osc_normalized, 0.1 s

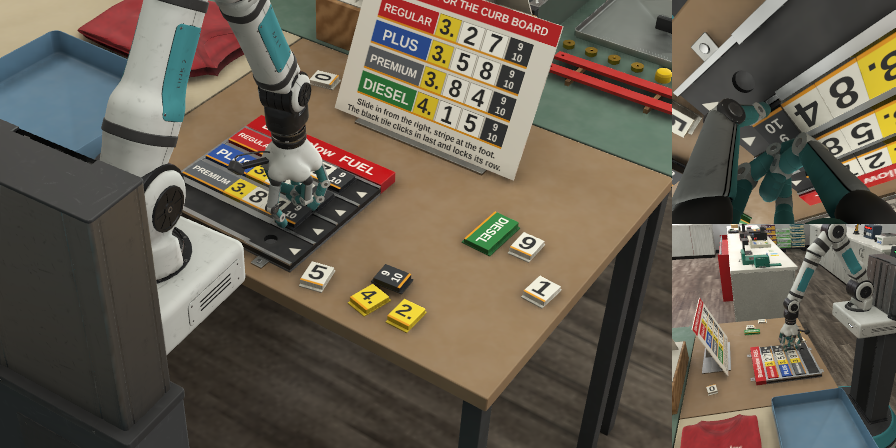R 464 10 40, 5 -2 -100, 100 -4 5, 49, tips 0 -40 149, -20 7 93, 16 23 147, -17 24 148, 13 4 121. Base. Camera -823 -895 1280, 65 42 -63, 54 -84 0

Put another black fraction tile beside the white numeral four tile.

[0.000, 0.000, 0.000, 0.000, 0.000, 0.000, 0.57, 0.000, -0.065, 0.010, 0.000, 0.000, 0.000, 0.007, 0.039, 0.009, -0.011, 0.043, 0.009, 0.000, 0.000, 0.000, 0.000, 0.000, 0.000]
